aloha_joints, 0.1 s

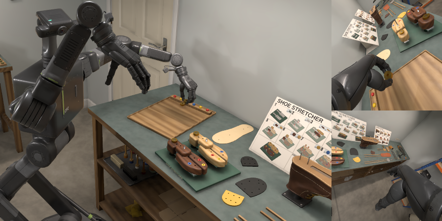R joints 129 48 -64 82 -94 115 -147, 423 -305 578, 0 0 -100, 100 0 0, 96, tips 15 -12 123, 21 106 124, 4 106 125, -13 107 122, -28 104 102. L joints 105 75 -114 73 123 -52 -47, 497 506 150, 0 0 -100, -85 53 0, 21, tips 15 -28 124, 24 -64 126, 6 -65 125, -10 -43 56, -22 -42 51. Torso joints 302. Base. Camera 724 -1242 1022, -17 87 -47, 97 22 6
[1.832, 1.316, -1.993, 1.275, 2.149, -0.903, -0.823, 0.22, 0.015, -0.028, 0.124, 0.024, -0.064, 0.126, 0.006, -0.065, 0.125, -0.010, -0.043, 0.056, -0.022, -0.042, 0.051, 2.245, 0.837, -1.124, 1.432, -1.640, 2.010, -2.564, 1.00, 0.015, -0.012, 0.123, 0.021, 0.106, 0.124, 0.004, 0.106, 0.125, -0.013, 0.107, 0.122, -0.028, 0.104, 0.102, 0.302, 0.000, 0.000, 0.000]

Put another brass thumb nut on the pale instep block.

[1.832, 1.316, -1.994, 1.274, 2.149, -0.903, -0.823, 0.06, 0.017, -0.047, 0.118, 0.022, -0.053, 0.123, 0.006, -0.057, 0.122, -0.010, -0.043, 0.056, -0.022, -0.042, 0.051, 2.245, 0.836, -1.124, 1.432, -1.640, 2.010, -2.564, 1.00, 0.015, -0.012, 0.123, 0.021, 0.106, 0.124, 0.004, 0.106, 0.125, -0.013, 0.107, 0.122, -0.028, 0.104, 0.102, 0.302, -0.003, 0.016, -0.120]
